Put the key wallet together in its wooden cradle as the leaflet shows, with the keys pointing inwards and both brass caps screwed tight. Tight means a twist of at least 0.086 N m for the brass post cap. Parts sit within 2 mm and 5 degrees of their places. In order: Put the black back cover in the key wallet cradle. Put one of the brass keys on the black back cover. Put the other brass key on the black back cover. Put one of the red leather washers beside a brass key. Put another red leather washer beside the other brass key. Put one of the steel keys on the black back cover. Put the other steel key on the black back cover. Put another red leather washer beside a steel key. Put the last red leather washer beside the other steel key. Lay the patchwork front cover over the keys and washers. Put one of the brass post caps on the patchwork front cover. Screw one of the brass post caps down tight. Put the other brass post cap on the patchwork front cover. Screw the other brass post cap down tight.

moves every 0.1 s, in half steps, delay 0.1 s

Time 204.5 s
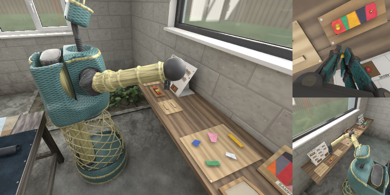C535 R546659524500600500518500598010e537566412

R445500542501424502500
R445500542501424502500
R447500541500422500500e511512540
R449500540500424500500
R452502538500432500500
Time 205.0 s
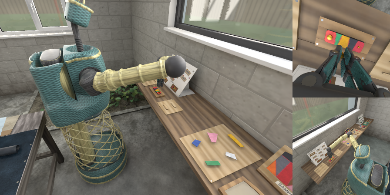C535 R532659536500600500447500585010e540567423

R460504531500442500500
R471508523500458500500
R483510514500474500500
R490510508501488502500
R497506502501496502500
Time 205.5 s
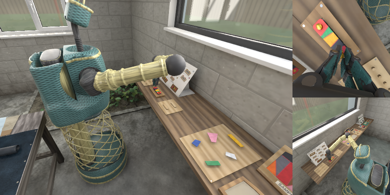C535 R523661542500600500417500556010e541569429

hold
hold
hold
R500506500
R500514500499500498500
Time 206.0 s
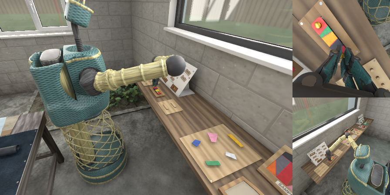C535 R523662542499600500417499556010e541569429

R500514500
R500510500
R500508500
R498508501
R498510501
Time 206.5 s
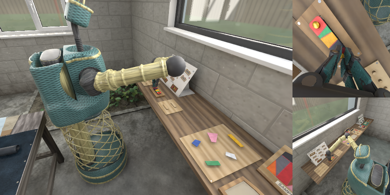C535 R523666542500600500417500556010e541570430

R500510500
R500506500
hold
hold
R500506500500542500500
R500506500500586500500
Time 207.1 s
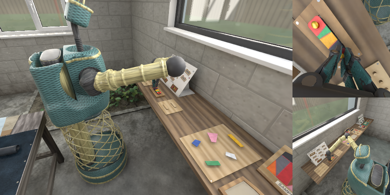C535 R523666542500600500419500559010e541570430

R500506500500600500500e497490504
R500506500500602500500
R500506500500602500500
R500506500500602500500
R500506500500604500500
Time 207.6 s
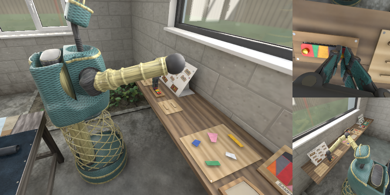C535 R523666542500600500499500600010e540565432

R500506500500604500500e496486505
R500506500500602500500
R500506500500602500500
R500506500500602500500
R500506500500602500500
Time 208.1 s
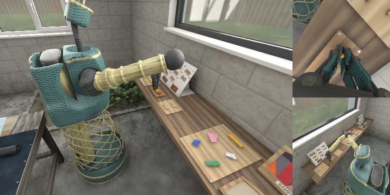C535 R523666542500600500582501557010e538560434

R500506500500602500500
R500506500500604500500e492478511
R500506500500602500500
R500506500500602500500
R500506500500604500500
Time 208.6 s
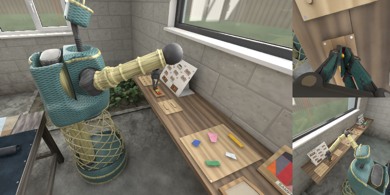C535 R523666542499600500594501466010e536553437

R500506500500606500500
R500506500500606500500e487474518
R500506500500608500500
R500506500500608500500
R500506500499608498500
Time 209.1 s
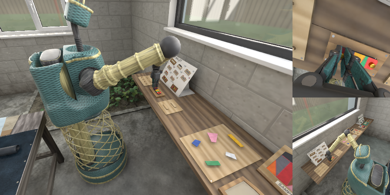C535 R523666542499600500532501405010e532546440

R500506500500608500500
R500506500500606500500
R500506500500606500500
R500506500498608501500
R500506500498596501500
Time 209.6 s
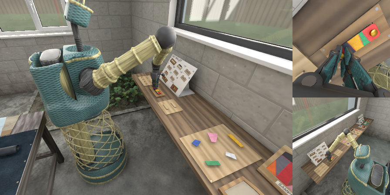C535 R523667542500600501430500429010e524533449

R500506500499554498500
R500506500499518498500
hold
hold
R500504500
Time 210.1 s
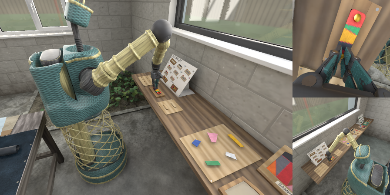C535 R523667542500600500410500457010e522530452

R500502500500500500510
hold
hold
R500500500
R500500500500492500500
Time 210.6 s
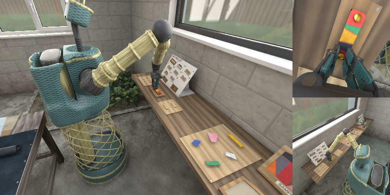C535 R523667542500600500410500457020e522530452

R500500500500456500500
R500498500500418500500
R500498500500400500500
R500500500500396500500e532550464
R498500501500396500500
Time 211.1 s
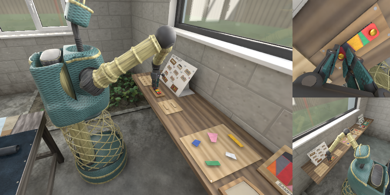C535 R523667542500600500461500408020e528539445

R500500500500398500500
R500500500500398500500
R498500501498396501500
R500502500500396500500
R500502500500396500500
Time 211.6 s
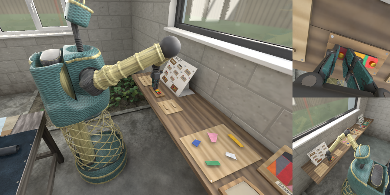C535 R523667542500600500555500417020e534549439

R500500500500396500500
R498500501500396500500
R498500501500396500500
R500500500500396500500
R500500500500396500500
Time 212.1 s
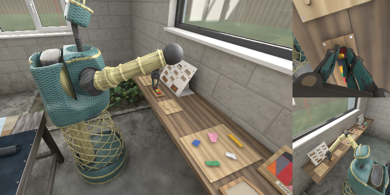C535 R523667542500600500600500501020e537557435

R498500501500398500500
R498500501500398500500e510528490
R500500500500396500500
R500500500500396500500
R500500500500396500500
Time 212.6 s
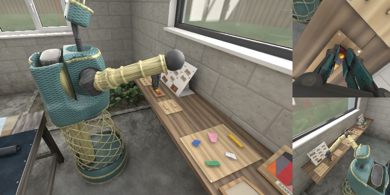C535 R523667542499600500555500584020e540564432

R498500501500396500500
R498500501499396498500
R500500500499396498500e506522494
R500500500500396500500
R500500500500396500500
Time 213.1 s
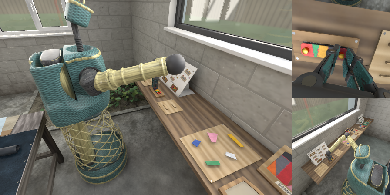C535 R523667542500600500460500592020e541569431

R500498500500396500500
R498500501500396500500
R499500503500404500500
R498500501500440500500
hold
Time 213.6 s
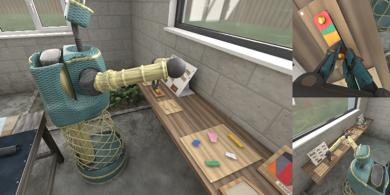C535 R523667542500600500406499533020e542572430

R500500500
R500500500500500500480
hold
hold
hold
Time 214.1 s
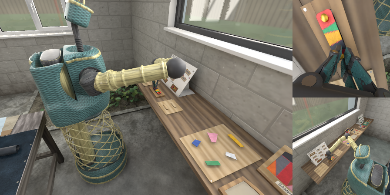C535 R523667542499600500405499530010e542573429

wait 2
R500500500500544500500e500498500
R500502500500588500500
R498502501500602500500
R498504501500602500500
R500504500500602500500e497490506
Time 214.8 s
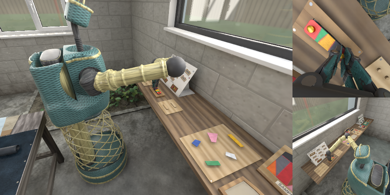C535 R523667542500600500439500580010e541569431

R500504500500602500500
R500504500500602500500
R500504500500604500500
R500504500500604500500
R500504500500602500500
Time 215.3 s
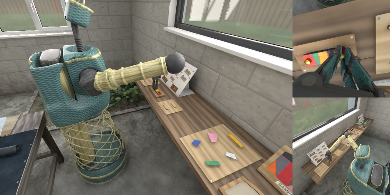C535 R523667542500600500532500595010e540564432

R500504500500602500500e497486506
R500504500500604500500
R500504500501604502500
R500504500500604500500
R500502500500602500500
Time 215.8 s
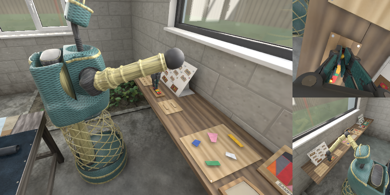C535 R523667542499600500597501526010e538559435

R500502500500602500500
R500502500500604500500
R500502500500604500500
R500502500500602500500e489476513
R500502500500602500500
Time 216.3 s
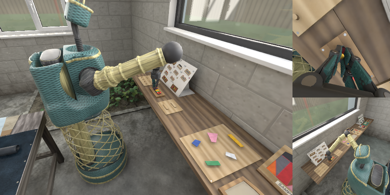C535 R523667542499600500575500434010e535552438

R500502500500604500500
R500502500500604500500
R500502500500602500500
R500502500499602498500
R500502500500604500500
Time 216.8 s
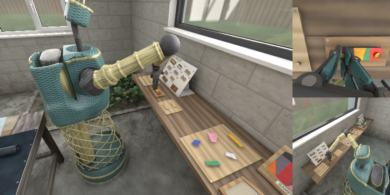C535 R523667542499600500488500401010e530542443

R500502500500604500500e480468525
R500502500500602500500
R500502500500596500500
R500502500498560501500
hold
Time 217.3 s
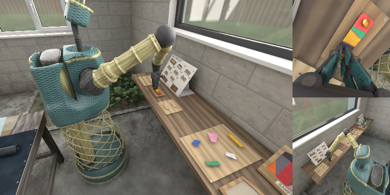C535 R523667542500600500414500450009e524533449

R500502500500502500500
hold
hold
hold
R500500500500500500510
hold
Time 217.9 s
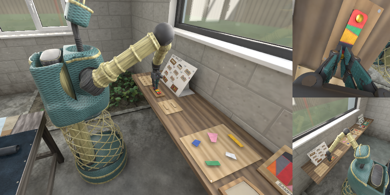C535 R523667542499600500412500453009e524533449

hold
hold
hold
hold
R501498502500492500500
R501498502500456500500
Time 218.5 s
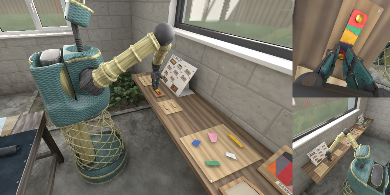C535 R523667542499600500412500452020e524533449

R500498500500416500500
R499500498500400500500
R500500500500398500500
R499500503499396498500
R498500501499396498500
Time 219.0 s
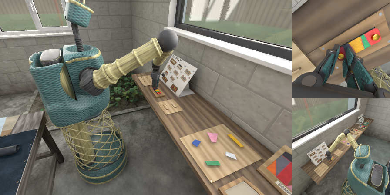C535 R523667542499600500465500406020e530541443

R498500501500396500500
R500500500500398500500
R500500500500398500500
R498500501500396500500
R500500500500396500500
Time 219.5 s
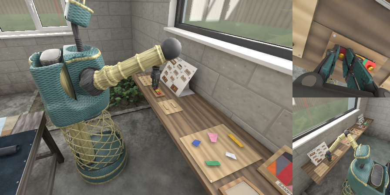C535 R523667542500600500566500425020e535552437

R498500501500396500500e515534485
R500500500500398500500
R500500500500398500500
R498500501500396500500
R498500501500396500500
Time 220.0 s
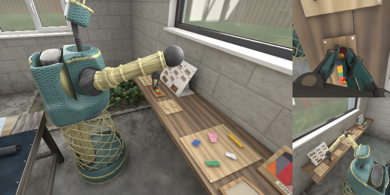C535 R523667542500600500599500513020e538560434

R500500500499396498500
R500500500499396498500e509526491
R500500500498398501500
R500500500498398501500
R498500501500396500500
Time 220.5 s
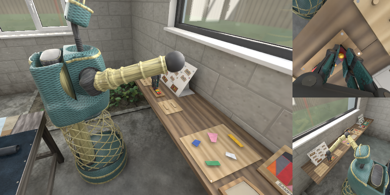C535 R523667542500600500552500585020e540565432

R498500501500396500500
R500500500500396500500
R500500500500396500500
R498500501500396500500e506522494
R498500501500398500500
